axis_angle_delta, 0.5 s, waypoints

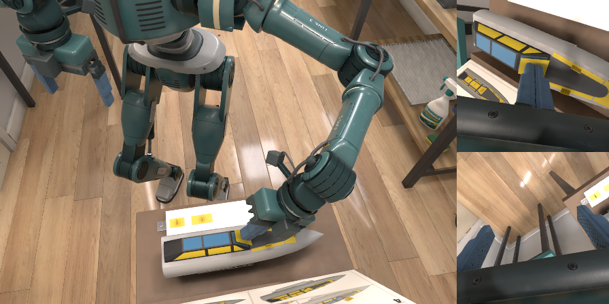R 352 11 282, 0 0 -100, 0 100 0, 110. L 468 375 123, 25 -51 -82, -35 75 -57, 0. Base. Camera 716 417 743, -55 -17 -82, -29 96 -1

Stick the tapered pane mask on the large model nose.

right position: 0.0 0.0 0.0
left position: 0.2 -0.4 -0.5; rotation: 0.33 0.92 0.19 0.3
